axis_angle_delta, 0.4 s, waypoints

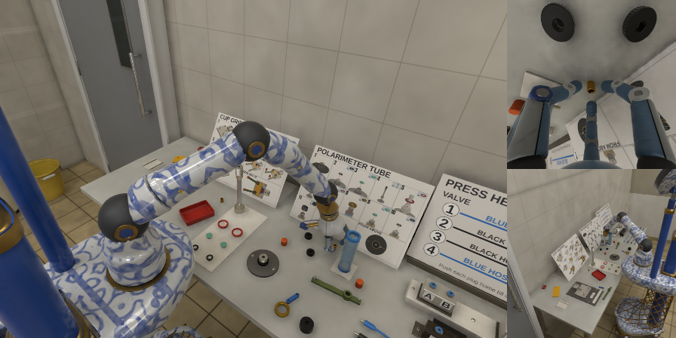R 587 -340 831, 23 -20 -95, 97 12 21, 34, tips 0 -25 147, 21 13 146, -21 13 147. Base. Camera -164 -531 1631, 66 49 -57, 61 -79 2

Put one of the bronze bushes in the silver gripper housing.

position: 0.2 -0.1 -0.9; rotation: -0.51 -0.86 0.06 0.1; thumb: 0.0 0.0 0.0; index: 0.0 -0.1 0.1; middle: 0.0 0.0 0.0
base: 0.0 0.0 0.0
